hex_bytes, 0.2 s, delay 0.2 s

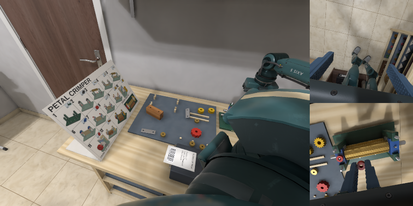R 441 430 490, -1 100 0, 95 1 -30, 15. L -466 285 -59, 0 100 0, 32 0 95, 110. Base. Head -42 41. Camera 583, 0 66 75, 100 0 0

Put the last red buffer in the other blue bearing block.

81392985B800800800FFF800800800800800800000800800800800800
